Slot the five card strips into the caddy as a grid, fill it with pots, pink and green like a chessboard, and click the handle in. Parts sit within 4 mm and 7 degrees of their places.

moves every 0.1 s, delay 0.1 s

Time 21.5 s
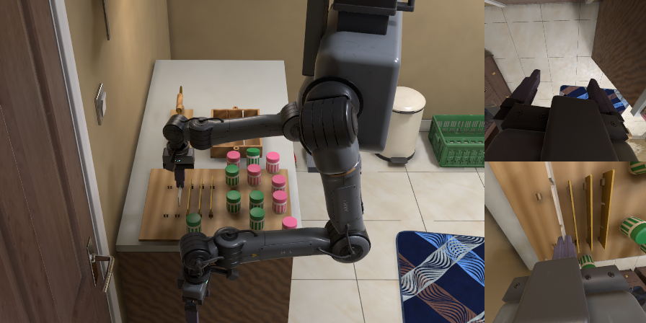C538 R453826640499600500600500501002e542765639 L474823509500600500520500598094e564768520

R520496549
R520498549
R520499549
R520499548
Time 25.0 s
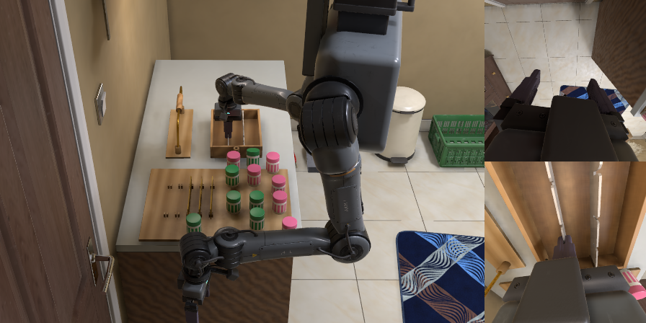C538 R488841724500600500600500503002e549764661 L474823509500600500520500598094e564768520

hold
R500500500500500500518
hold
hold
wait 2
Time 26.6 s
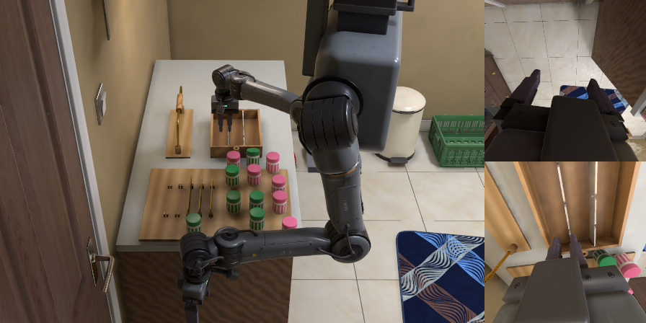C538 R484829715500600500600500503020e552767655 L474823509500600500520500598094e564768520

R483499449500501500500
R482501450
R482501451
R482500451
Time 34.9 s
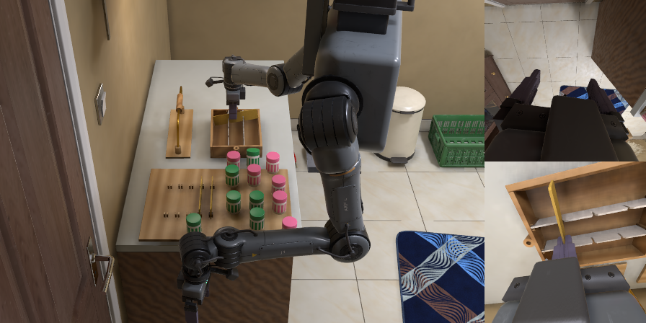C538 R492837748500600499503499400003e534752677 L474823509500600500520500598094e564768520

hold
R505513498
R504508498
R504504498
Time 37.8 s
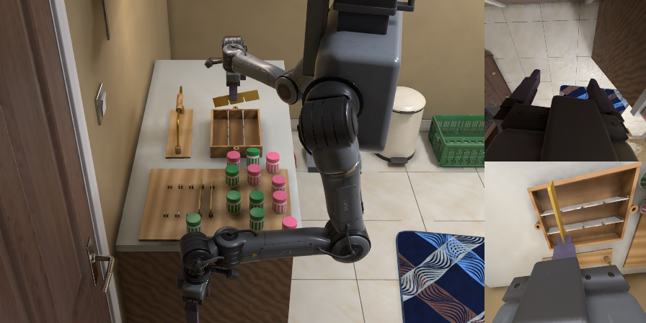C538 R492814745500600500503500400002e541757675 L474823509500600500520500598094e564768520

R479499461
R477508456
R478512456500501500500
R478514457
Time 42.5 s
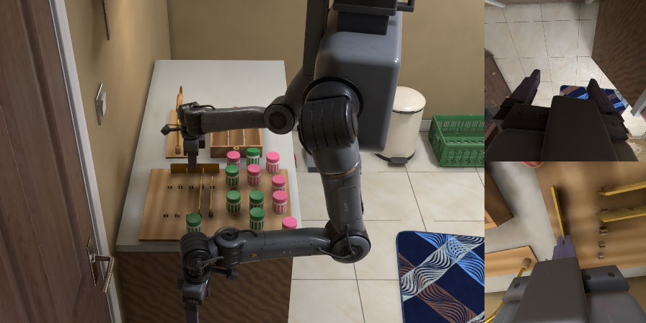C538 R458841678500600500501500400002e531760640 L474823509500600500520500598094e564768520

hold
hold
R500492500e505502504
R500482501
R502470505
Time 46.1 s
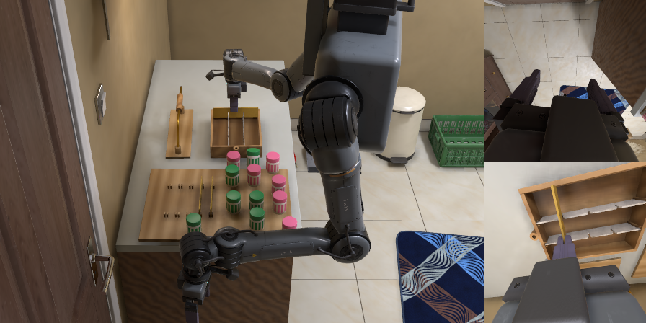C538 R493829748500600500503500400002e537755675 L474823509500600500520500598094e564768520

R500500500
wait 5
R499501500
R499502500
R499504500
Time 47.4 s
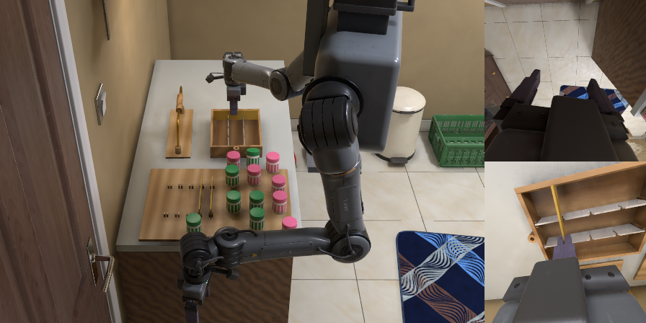C538 R492833748500600500503500400002e536754675 L474823509500600500520500598094e564768520

R500519500
R500518500
R499515500
R499508500
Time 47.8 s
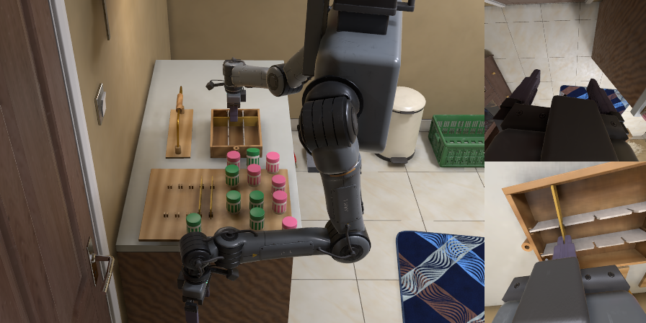C538 R492840748500600500503500400002e534752677 L474823509500600500520500598094e564768520

R500502499
hold
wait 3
R501501500
R501502500
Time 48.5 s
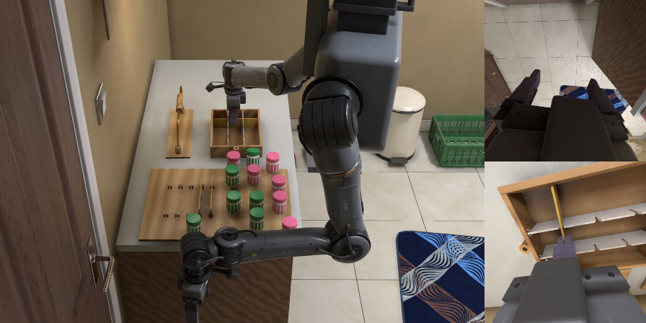C538 R492841748500600500503500400002e533752677 L474823509500600500520500598094e564768520

hold
hold
R501502499500500500518
hold
hold
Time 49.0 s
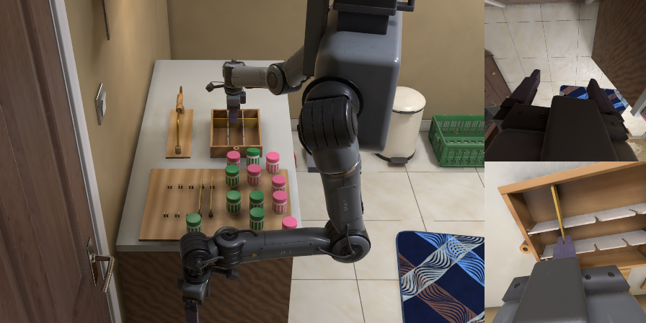C538 R492841748500600500503500400002e533751678 L474823509500600500520500598094e564768520

hold
hold
hold
hold
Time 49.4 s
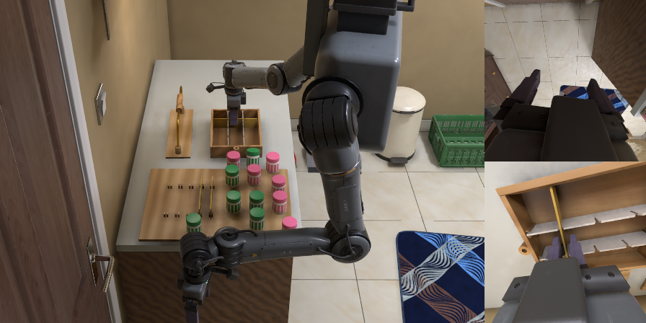C538 R493842748500600500503500400020e533752677 L474823509500600500520500598094e564768520

hold
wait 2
R500499501
hold
hold
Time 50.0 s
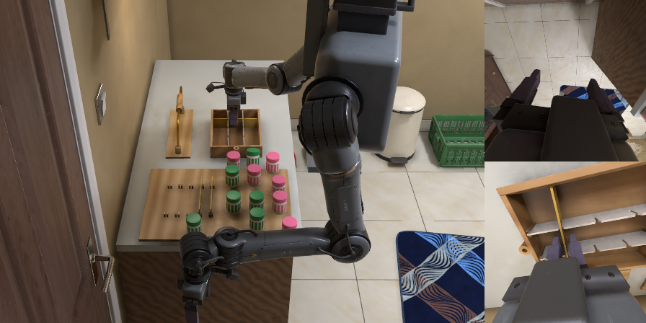C538 R493842748500600500503500400020e533751678 L474823509500600500520500598094e564768520

hold
R500491500
R499482499
R498475494500497500500
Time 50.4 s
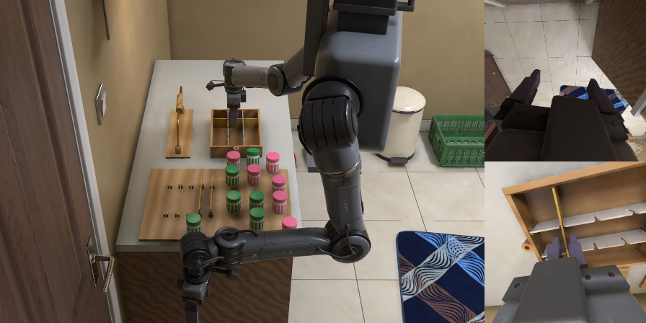C538 R492839748500600500503500400020e533752677 L474823509500600500520500598094e564768520

R497471486500494500500
R494478473500490500500
R491489462500485500500
R490497456500483500500
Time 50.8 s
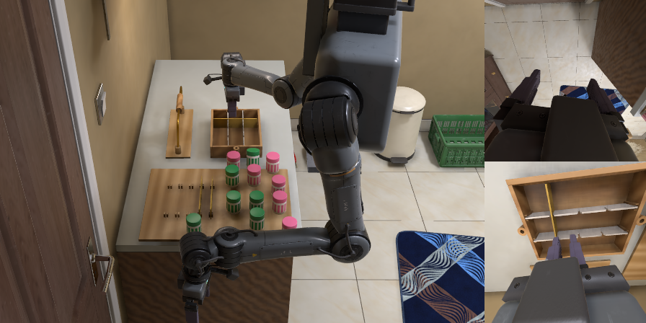C538 R490828740500600501515501401020e538758670 L474823509500600500520500598094e564768520

R490500456500482500500
R490500457499482499500
R490500457499482499500
R490501457500482500500
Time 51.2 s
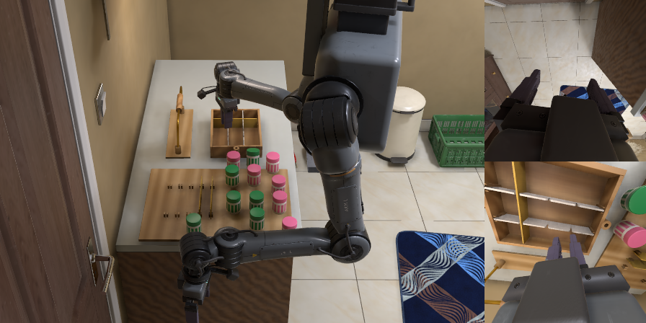C538 R486828720500600500541500409020e546764659 L474823509500600500520500598094e564768520

R490501456500482500500
R490500456499482500500
R490500458499483500500
R490501458500483500500
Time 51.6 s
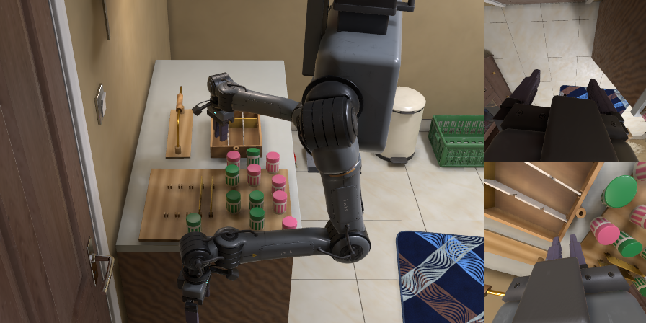C538 R481828701500600500565500424020e553767652 L474823509500600500520500598094e564768520

R490501457500482500500
R490500457499482500500
R490500457499483500500
R489500457500483500500
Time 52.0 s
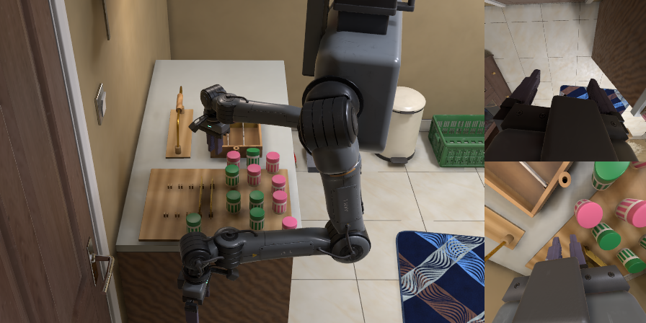C538 R477828682500600500583500444020e557769647 L474823509500600500520500598094e564768520

R490500457500482500500
R490500457499482500500
R490500457499483500500
R489500457500483500500
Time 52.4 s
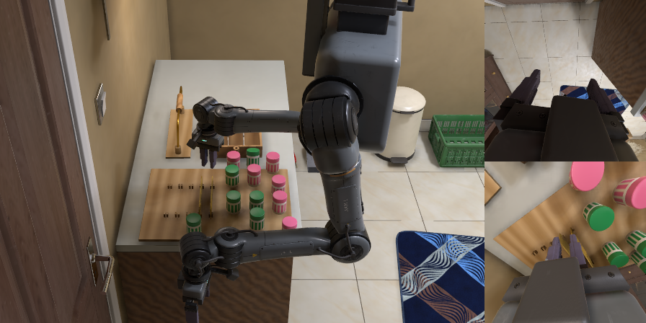C538 R473828662500600500595500468020e559769644 L474823509500600500520500598094e564768520

R490501458500483500500
R491504460499483500500
R492508464499485501500
R494512476500490501500
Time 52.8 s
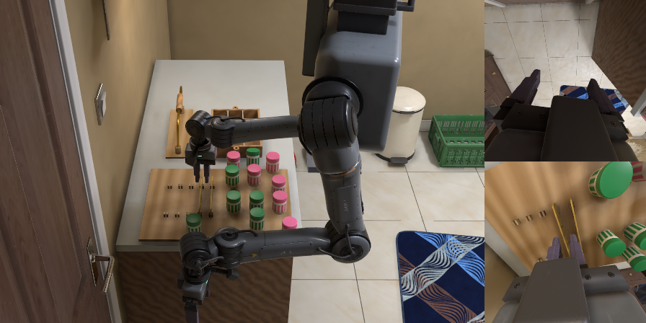C538 R468829644500600500600500494020e557769641 L474823509500600500520500598094e564768520

R497513488500495500500
R499508497
hold
R500500500
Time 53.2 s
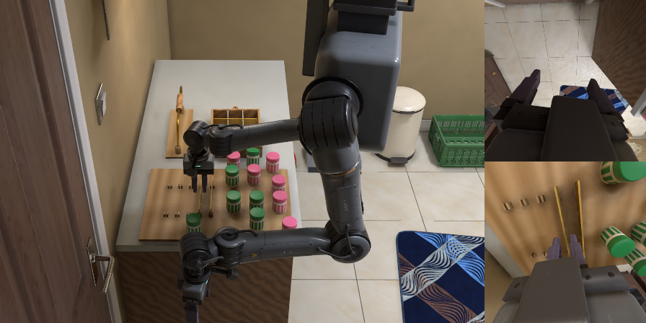C538 R467834639500600500600500501020e556769638 L474823509500600500520500598094e564768520

hold
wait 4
R500507500
R500515500
R501517500e500500497
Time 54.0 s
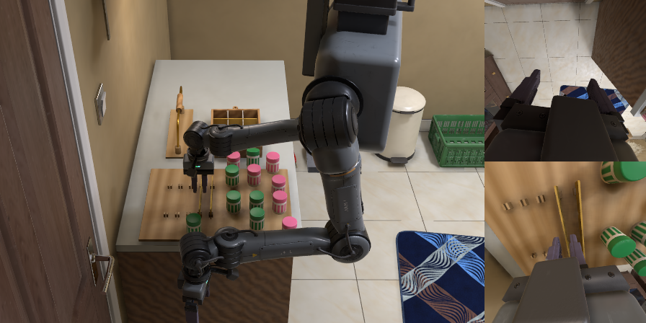C538 R467835639500600500600500501020e555769637 L474823509500600500520500598094e564768520

R500515500e500500499
R500509501
R500503500
hold
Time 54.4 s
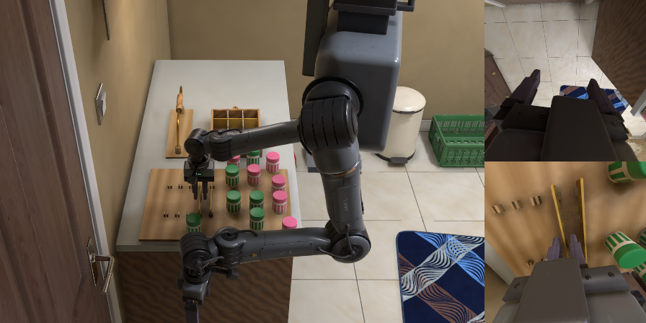C538 R467841639500600500600500501020e555768636 L474823509500600500520500598094e564768520

R500500500500500500480
hold
hold
hold
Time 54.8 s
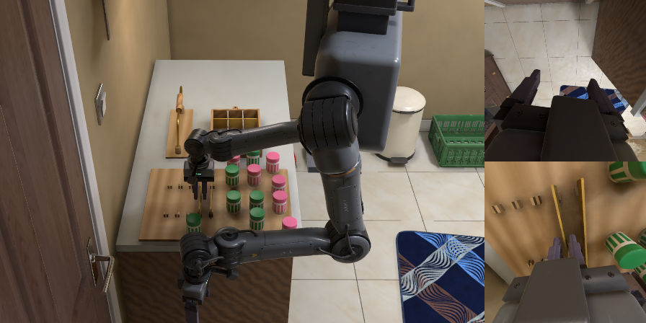C538 R467841639500600500600500501010e555768636 L474823509500600500520500598094e564768520

hold
hold
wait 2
R500491500
R501479501
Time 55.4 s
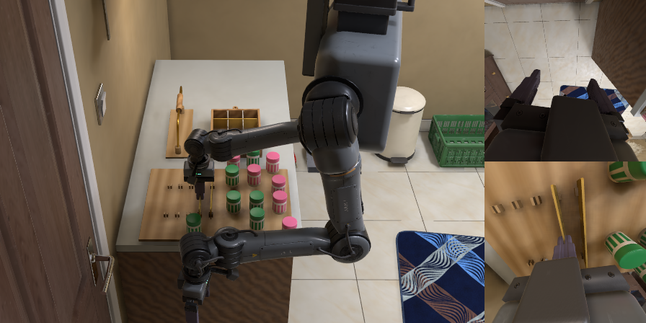C538 R467841639500600500600500501002e555768636 L474823509500600500520500598094e564768520

R502465504500498500500
R503457509500496499500
R506461520500491499500
R509470530500485500500
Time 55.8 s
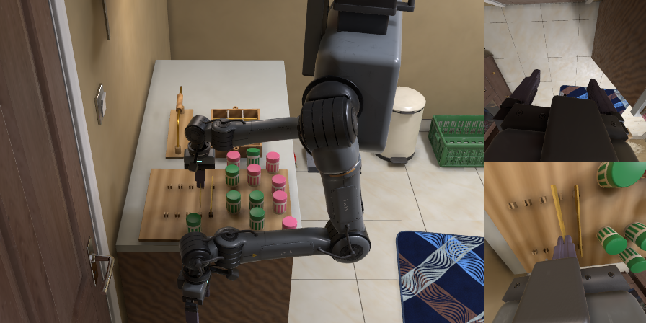C538 R468827641500600500600500504002e557769641 L474823509500600500520500598094e564768520

R511484536500483500500
R511495538500482499500
R512499538500482499500
R512499538500482500500
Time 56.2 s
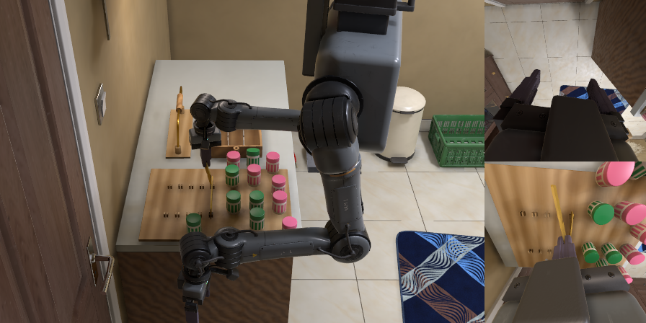C538 R472819656500600500596500529002e561769644 L474823509500600500520500598094e564768520

R512500538500481500500
R511501538500481500500
R511501538500482500500
R511500538501482500500
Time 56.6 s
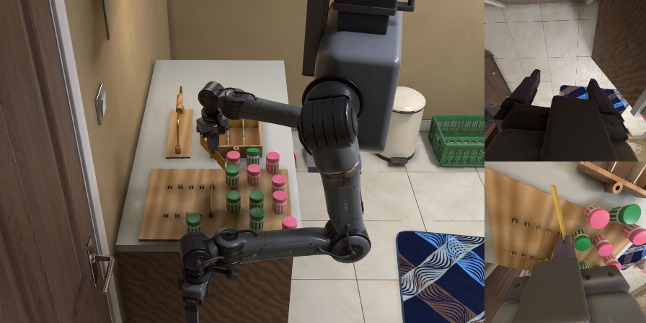C538 R477819673500600499584500555002e563770643 L474823509500600500520500598094e564768520

R511500538501482500500
R511500538500482500500
R511499538500482500500
R512500538500481500500
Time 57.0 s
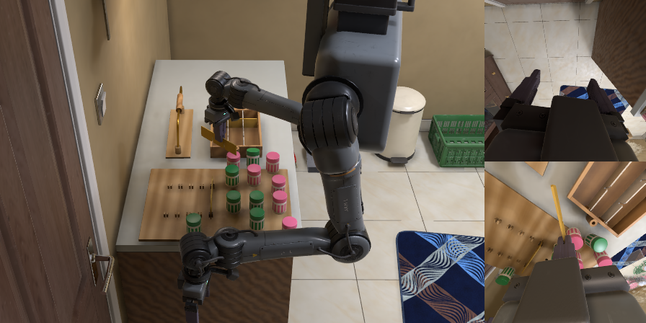C538 R482819690500600500565500576002e560769644 L474823509500600500520500598094e564768520

R512500539501481500500
R512500538501482500500
R511499538500482500500
R511499538500482500500
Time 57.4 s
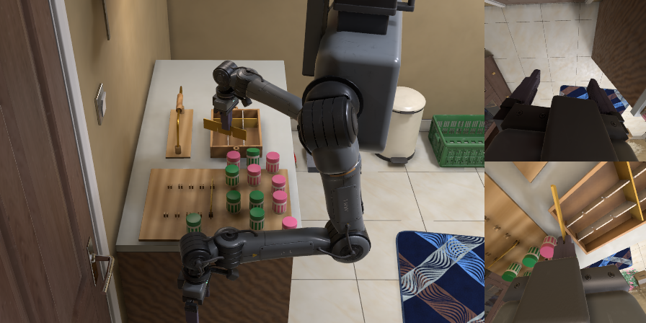C538 R488819707500600500541500591002e557768649 L474823509500600500520500598094e564768520

R511500538501482500500
R512502538501482500500
R512507536500483500500
R510513532500485500500
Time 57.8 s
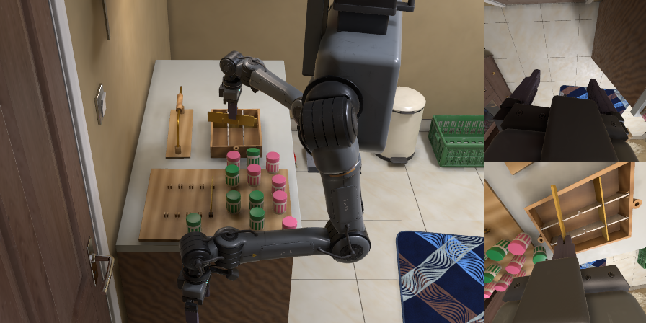C538 R493819724500600500514500599002e553766657 L474823509500600500520500598094e564768520

R506517521500490500500
R503517510500495500500
R501510503
hold
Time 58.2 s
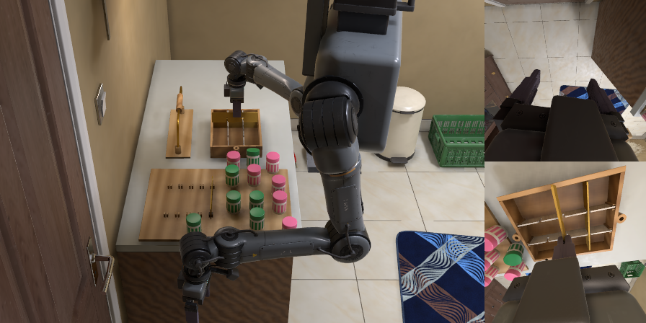C538 R496826734500600499498501600002e552764666 L474823509500600500520500598094e564768520

R500500500
hold
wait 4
R501503500
R502505499
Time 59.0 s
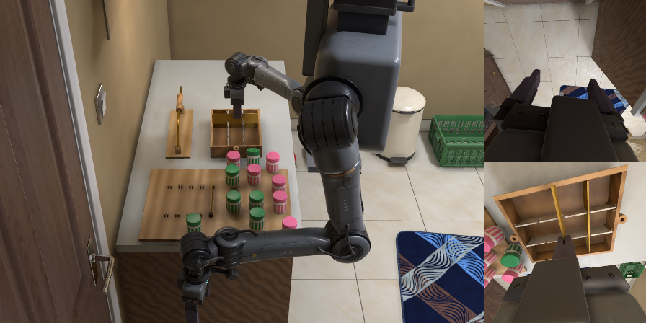C538 R496827734500600500498500600002e552764666 L474823509500600500520500598094e564768520

R503506499501500500500
R502506500
hold
hold
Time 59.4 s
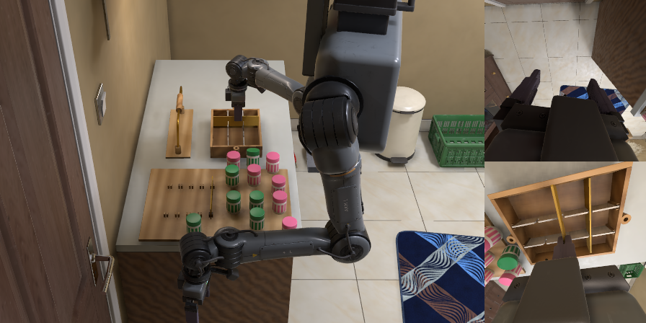C538 R497829734500600500497500600002e554764666 L474823509500600500520500598094e564768520

hold
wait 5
R499501499
R499504499
R500507500
